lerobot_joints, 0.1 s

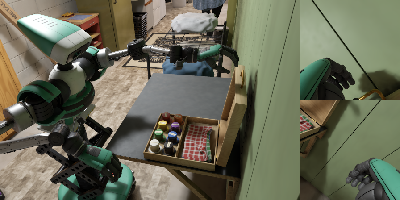R joints 95 109 -77 132 -99 53 -157, 428 -373 200, 13 2 -99, 99 10 14, 35, tips 15 22 124, 21 71 125, 4 72 125, -13 72 122, -27 73 109. L joints 114 12 -88 57 22 -47 73, 801 25 437, 79 0 -62, -62 1 -79, 26, tips 15 -26 124, 21 -67 125, 4 -68 125, -12 -68 122, -27 -70 109. Torso joints 216. Base. Camera 762 -826 837, -28 79 -55, 96 28 -8
{"right_j1.pos": 94.7, "right_j2.pos": 109.0, "right_j3.pos": -77.1, "right_j4.pos": 132.4, "right_j5.pos": -98.9, "right_j6.pos": 53.2, "right_j7.pos": -157.0, "right_grip.pos": 36, "right_thumb_x.pos": 14.6, "right_thumb_y.pos": 22.1, "right_thumb_z.pos": 124.0, "right_index_x.pos": 20.8, "right_index_y.pos": 71.5, "right_index_z.pos": 125.2, "right_middle_x.pos": 4.3, "right_middle_y.pos": 71.8, "right_middle_z.pos": 125.3, "right_ring_x.pos": -12.5, "right_ring_y.pos": 71.8, "right_ring_z.pos": 121.8, "right_little_x.pos": -27.2, "right_little_y.pos": 73.4, "right_little_z.pos": 109.5, "left_j1.pos": 113.6, "left_j2.pos": 11.8, "left_j3.pos": -88.4, "left_j4.pos": 56.8, "left_j5.pos": 21.8, "left_j6.pos": -47.1, "left_j7.pos": 72.9, "left_grip.pos": 27, "left_thumb_x.pos": 15.2, "left_thumb_y.pos": -26.0, "left_thumb_z.pos": 124.0, "left_index_x.pos": 21.1, "left_index_y.pos": -67.3, "left_index_z.pos": 125.2, "left_middle_x.pos": 4.0, "left_middle_y.pos": -67.6, "left_middle_z.pos": 125.1, "left_ring_x.pos": -12.4, "left_ring_y.pos": -68.3, "left_ring_z.pos": 122.0, "left_little_x.pos": -27.2, "left_little_y.pos": -70.2, "left_little_z.pos": 109.2, "t1.pos": 216.5, "forward.pos": 0.0, "left.pos": 0.0, "turn_left.pos": 0.0}

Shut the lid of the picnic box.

{"right_j1.pos": 94.9, "right_j2.pos": 109.6, "right_j3.pos": -77.0, "right_j4.pos": 132.8, "right_j5.pos": -98.7, "right_j6.pos": 53.1, "right_j7.pos": -157.1, "right_grip.pos": 36, "right_thumb_x.pos": 14.8, "right_thumb_y.pos": 21.9, "right_thumb_z.pos": 124.0, "right_index_x.pos": 20.8, "right_index_y.pos": 71.6, "right_index_z.pos": 125.2, "right_middle_x.pos": 4.3, "right_middle_y.pos": 71.8, "right_middle_z.pos": 125.2, "right_ring_x.pos": -12.5, "right_ring_y.pos": 71.2, "right_ring_z.pos": 121.8, "right_little_x.pos": -27.2, "right_little_y.pos": 73.0, "right_little_z.pos": 109.4, "left_j1.pos": 113.8, "left_j2.pos": 12.4, "left_j3.pos": -88.4, "left_j4.pos": 58.0, "left_j5.pos": 21.7, "left_j6.pos": -47.7, "left_j7.pos": 73.2, "left_grip.pos": 27, "left_thumb_x.pos": 15.4, "left_thumb_y.pos": -25.9, "left_thumb_z.pos": 124.0, "left_index_x.pos": 21.0, "left_index_y.pos": -66.8, "left_index_z.pos": 125.2, "left_middle_x.pos": 3.8, "left_middle_y.pos": -67.7, "left_middle_z.pos": 125.1, "left_ring_x.pos": -12.5, "left_ring_y.pos": -68.2, "left_ring_z.pos": 122.0, "left_little_x.pos": -27.2, "left_little_y.pos": -70.1, "left_little_z.pos": 109.2, "t1.pos": 216.6, "forward.pos": 10.5, "left.pos": -0.2, "turn_left.pos": 0.0}
